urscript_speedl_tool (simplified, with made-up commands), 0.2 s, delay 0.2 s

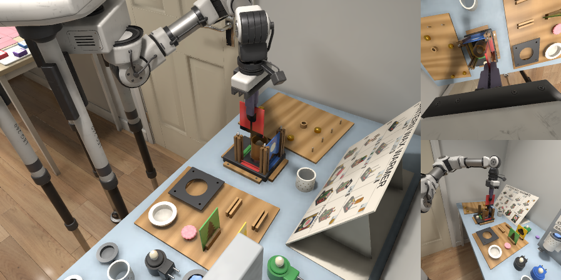R 66 515 687, -1 100 1, -62 0 -78, 2. Base. Camera 754, -6 66 75, 100 8 0

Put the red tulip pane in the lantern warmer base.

speedl(in_tool([-0.001, 0.000, 0.003, 0.00, 0.00, 0.00]), a=5)
rq_move(255)
set_base([0.000, 0.000, 0.00])
